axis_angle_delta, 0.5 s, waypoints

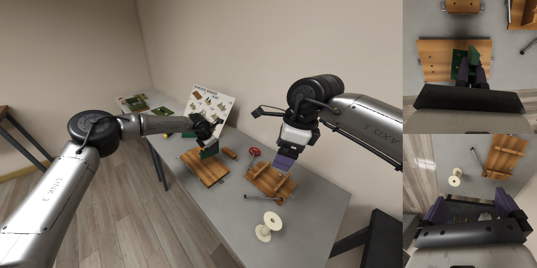R 593 -32 334, 1 1 -100, 100 -2 1, 94. L 696 230 158, 36 -23 -91, -54 -84 0, 10. Base. Head 29 37. Camera 237 41 609, 70 38 -60, 48 -88 0

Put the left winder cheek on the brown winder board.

right position: -0.1 0.1 0.0; rotation: 0.81 -0.58 0.05 0.1
left position: -0.1 0.1 0.1; rotation: 0.99 -0.10 -0.06 0.2; gripper: 0.0
base: 6.1 -2.5 8.4
